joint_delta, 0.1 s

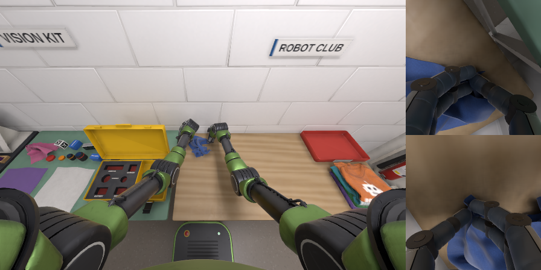R joints -12 31 56 5 -45 -164, 705 -47 23, -1 26 -97, -100 1 1, 0, tips 0 -11 146, 12 4 148, -12 4 148. L joints -15 36 47 -38 -65 -110, 704 121 18, 0 0 -100, 71 70 1, 0, tips 0 4 144, 12 -6 146, -12 -7 146. Torso joints 657. Base. Head 0 52. Camera 111 0 855, 61 0 -79, 0 -100 0

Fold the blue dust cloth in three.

R501484568487452510500t500518491i500485493m500485493 L498473590520467442500t500484491i500512495m500512495 E500500
